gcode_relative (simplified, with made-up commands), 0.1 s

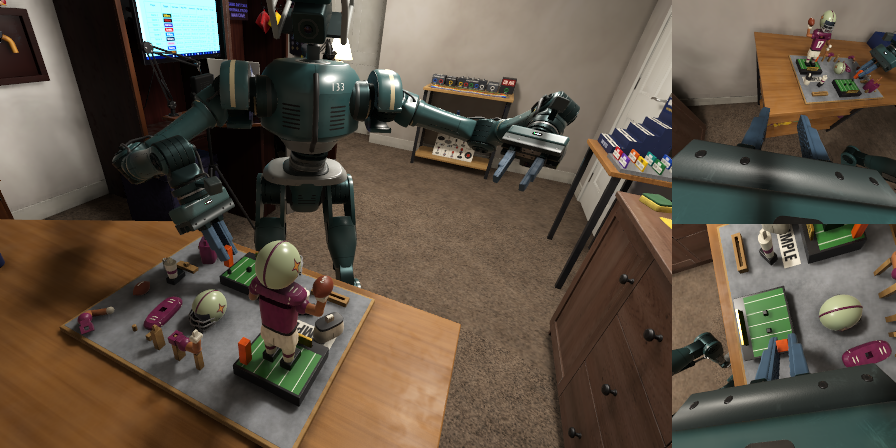R 509 -208 889, 28 41 -87, 83 -56 0, 13. L 534 347 1062, 51 -66 -54, -79 -61 -1, 40. Base. Camera 1091 -107 1306, -84 17 -51, 15 99 7

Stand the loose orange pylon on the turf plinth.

T1 G91 G1 X0.0 Y0.4 Z-1.1 A0.0 B0.0 C0.0 S0.4
